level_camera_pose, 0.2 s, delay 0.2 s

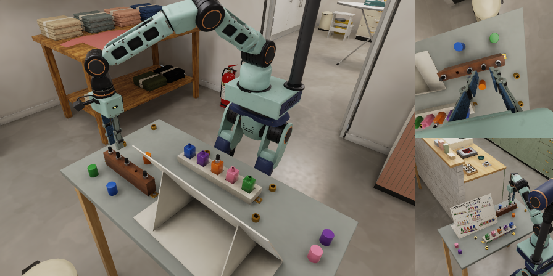R -310 561 758, 1 100 0, -77 1 64, 34. Base. Camera 701, 1 58 81, 100 -2 0
R422640440501600500423501564034 B500500500

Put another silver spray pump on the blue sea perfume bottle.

R422643439500600500423500564034
